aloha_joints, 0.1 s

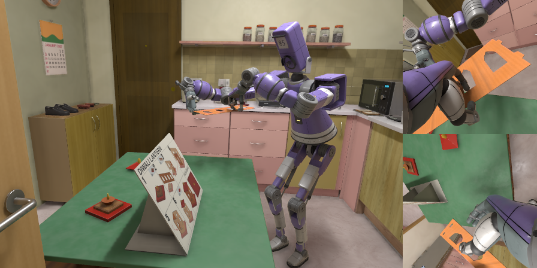R joints 98 34 -26 45 93 -100 94, 642 -220 1085, 4 100 0, 18 -1 -98, 45, tips 15 17 124, 21 77 126, 4 77 125, -12 77 122. L joints 107 19 -60 91 92 -81 -22, 488 -64 1064, 4 0 -100, 1 100 0, 15, tips 17 -25 107, 18 -66 109, 6 -45 62, -10 -43 56. Torso joints 413. Base. Camera 1402 1024 1303, -52 -82 -25, -85 53 2
[1.871, 0.330, -1.043, 1.596, 1.600, -1.420, -0.381, 0.16, 0.017, -0.025, 0.107, 0.018, -0.066, 0.109, 0.006, -0.045, 0.062, -0.010, -0.043, 0.056, 1.703, 0.593, -0.455, 0.792, 1.630, -1.750, 1.645, 0.47, 0.015, 0.017, 0.124, 0.021, 0.077, 0.126, 0.004, 0.077, 0.125, -0.012, 0.077, 0.122, 0.413, 0.000, 0.000, 0.000]

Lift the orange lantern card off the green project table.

[1.885, 0.316, -1.039, 1.578, 1.619, -1.442, -0.399, 0.00, 0.017, -0.033, 0.104, 0.019, -0.057, 0.105, 0.006, -0.045, 0.062, -0.010, -0.043, 0.055, 1.703, 0.593, -0.455, 0.792, 1.630, -1.750, 1.645, 0.47, 0.015, 0.017, 0.124, 0.021, 0.076, 0.126, 0.004, 0.077, 0.125, -0.012, 0.078, 0.122, 0.413, 0.000, 0.000, 0.000]
